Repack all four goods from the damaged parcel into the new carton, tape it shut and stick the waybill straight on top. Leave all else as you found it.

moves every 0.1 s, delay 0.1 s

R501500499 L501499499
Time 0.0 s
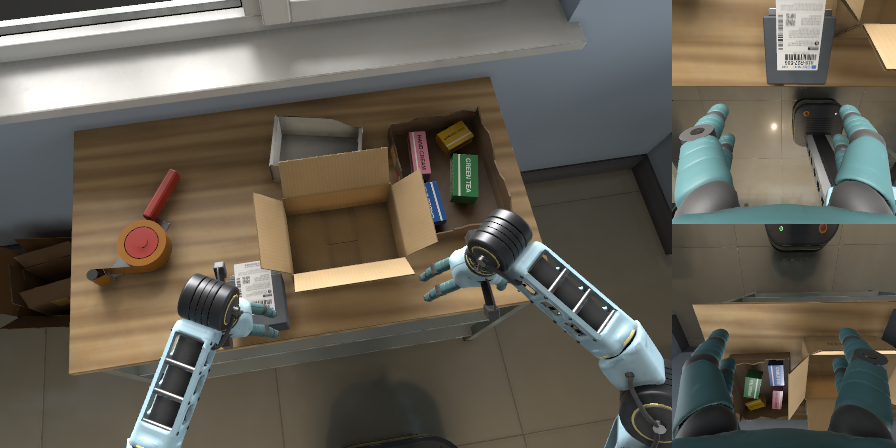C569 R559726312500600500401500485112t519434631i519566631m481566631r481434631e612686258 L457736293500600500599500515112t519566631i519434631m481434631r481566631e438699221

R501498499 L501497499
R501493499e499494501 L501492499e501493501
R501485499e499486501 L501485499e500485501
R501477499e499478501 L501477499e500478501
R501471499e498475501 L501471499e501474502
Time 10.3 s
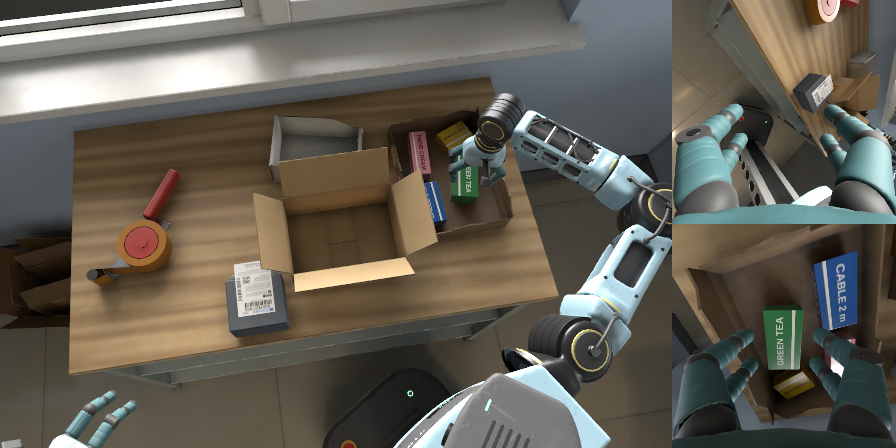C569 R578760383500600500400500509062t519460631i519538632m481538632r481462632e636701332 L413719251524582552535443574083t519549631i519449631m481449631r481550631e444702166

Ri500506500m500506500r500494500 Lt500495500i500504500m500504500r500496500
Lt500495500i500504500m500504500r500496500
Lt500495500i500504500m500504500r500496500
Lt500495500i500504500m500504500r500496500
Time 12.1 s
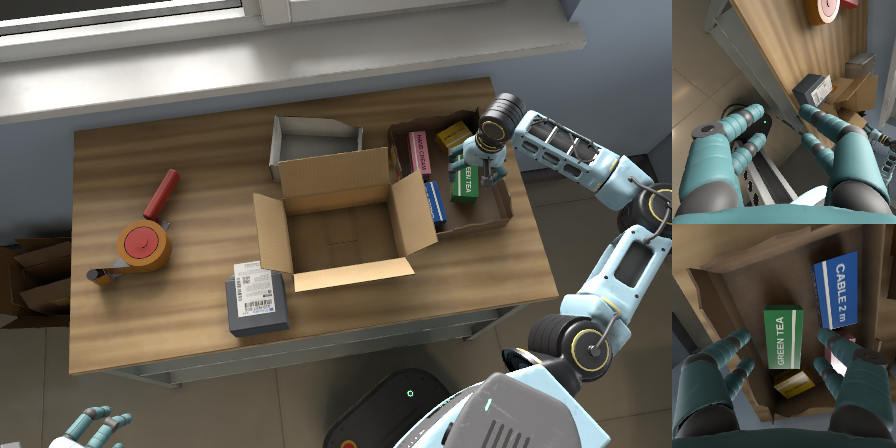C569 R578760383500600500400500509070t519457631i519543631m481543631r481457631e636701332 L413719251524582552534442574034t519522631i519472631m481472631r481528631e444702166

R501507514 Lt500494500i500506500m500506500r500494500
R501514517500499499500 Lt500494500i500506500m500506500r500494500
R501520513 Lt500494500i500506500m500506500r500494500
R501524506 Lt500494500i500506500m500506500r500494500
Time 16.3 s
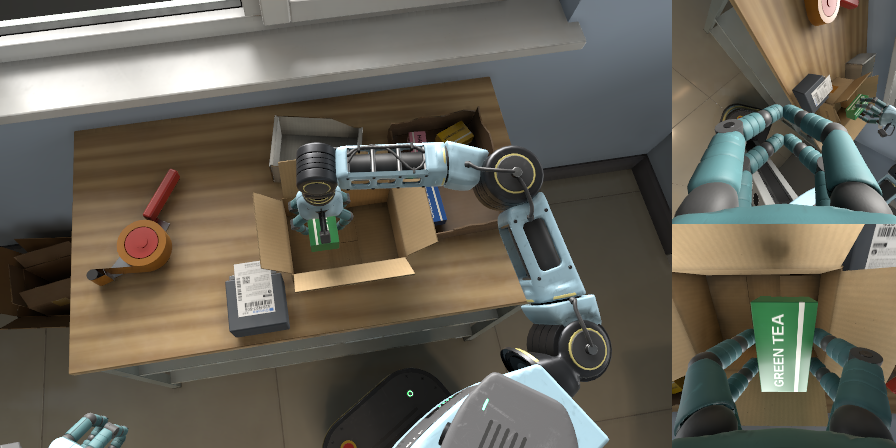C569 R495746349501600500401501485052t519466631i519535631m481534631r481466631e571689343 L413719250524582552534442574000t519505630i519492630m481493630r481506630e444702165

hold
R501499499
hold
R501505500500499501500
R502518500
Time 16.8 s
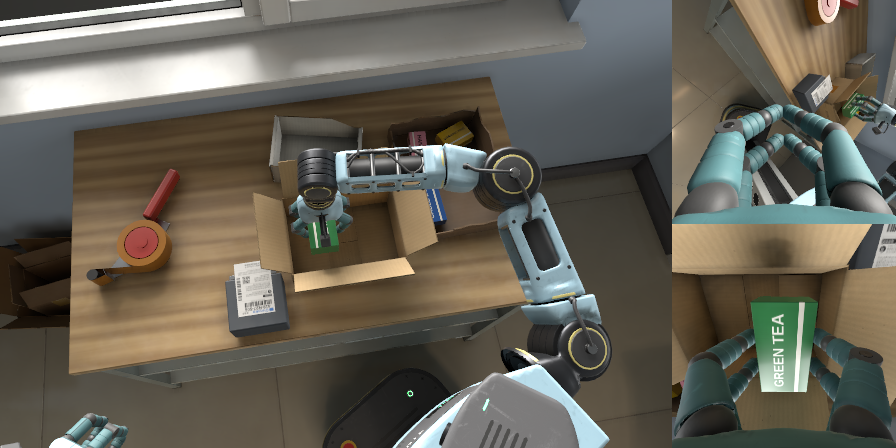C569 R495748349501600500401501485052t519466631i519535631m481534631r481466631e571689344 L413719250524582552534442574000t519505630i519492630m481493630r481506630e444702165

R502533500
R502547500500499500500
R501551500e495522501
R501546500e494519500
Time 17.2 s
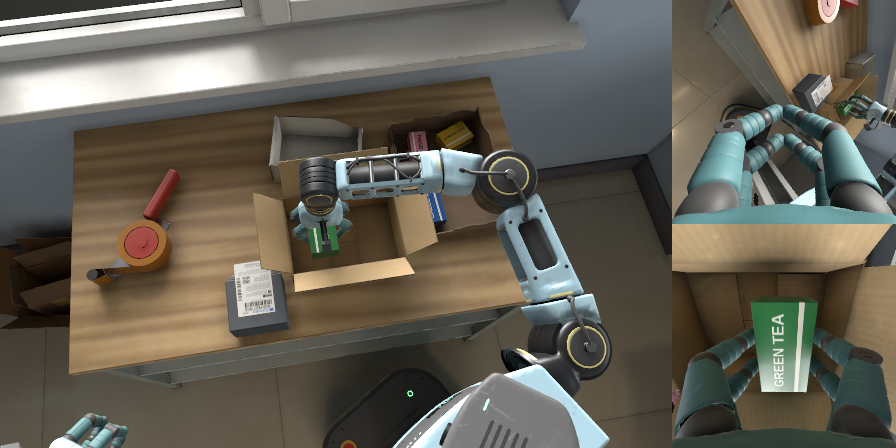C569 R495758349500600500401500484052t519466631i519535631m481534631r481466631e571694344 L413719250524582552534442574000t519505630i519492630m481493630r481506630e444702165

R501536499e494513499
R502525499e495510499
R502516499e497509500
R501507500e499507500
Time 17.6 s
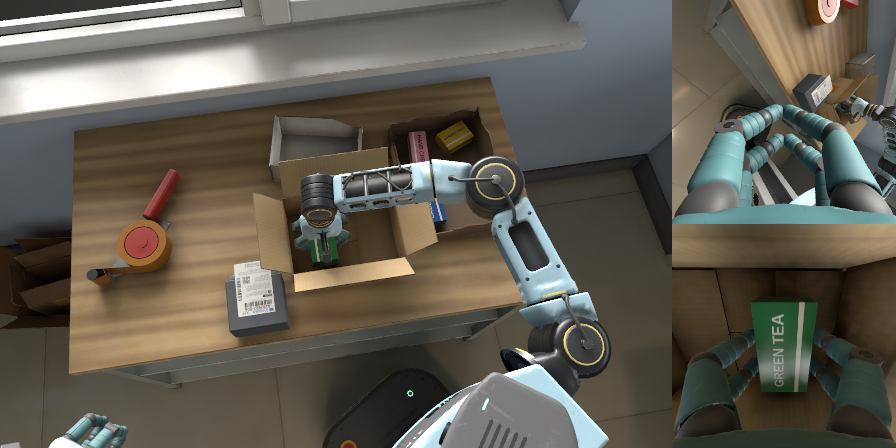C569 R495773348501600500401501483052t519466631i519535631m481534631r481466631e569700344 L413719250524582552534442574000t519505630i519492630m481493630r481506630e444703165

R501502500e500503500
R502501500e499502500
Re499499499 Le499501502
hold
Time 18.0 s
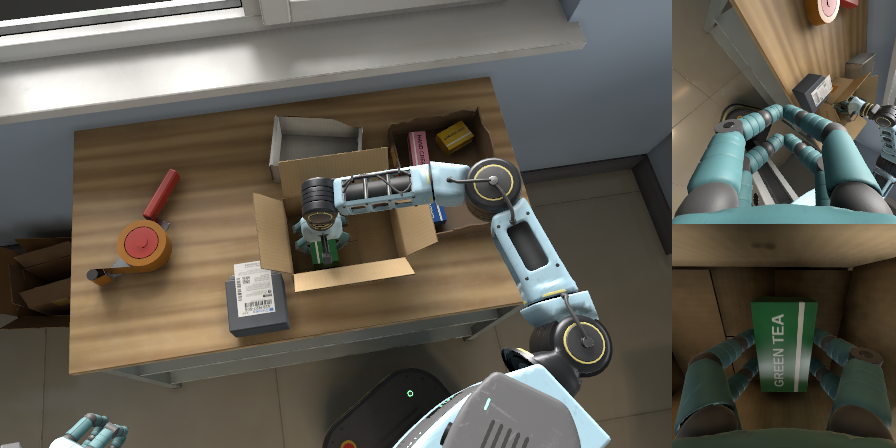C569 R495774348500600500401500483052t519466631i519535631m481534631r481466631e569701344 L413719250525582552534442574000t519505630i519492630m481493630r481506630e444702165

hold
hold
Rt500506499i500491499m500491499r500509499
Rt500501500i500498500m500498500r500502500
Rt500498500i500502500m500502500r500498500
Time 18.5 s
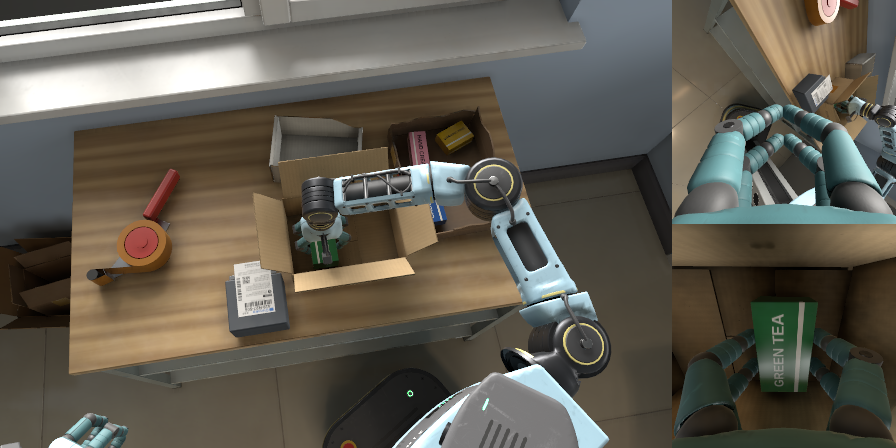C569 R495774349500600500401500483054t519466631i519535631m481535631r481465631e569701344 L413719250524582552534442574000t519505630i519492630m481493630r481506630e444702165

Rt500496500i500504500m500504500r500496500
Rt500494500i500506500m500506500r500494500
Rt500494500r500494500
Rt500497500i500503500r500497500
R501500500m500501500
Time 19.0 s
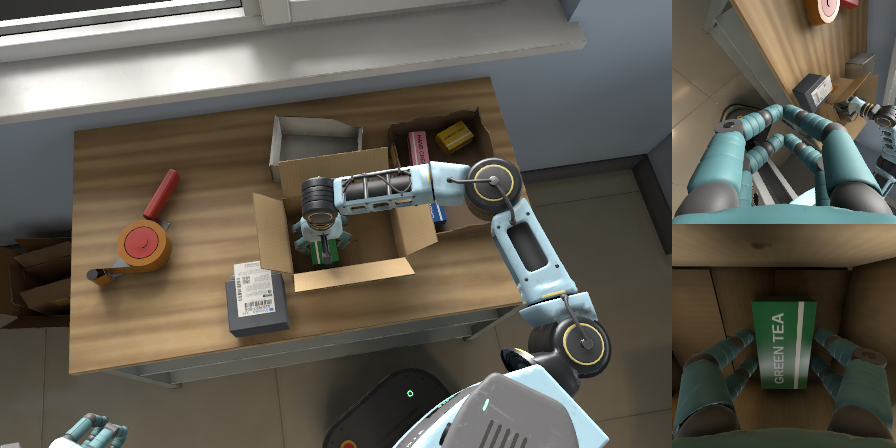C569 R495774349500600500401500483065t519460631i519540631m481540631r481460631e569701344 L413719250525582552534442574000t519505630i519492630m481493630r481506630e444702165

hold
hold
R501493500
R502477500
R502457500
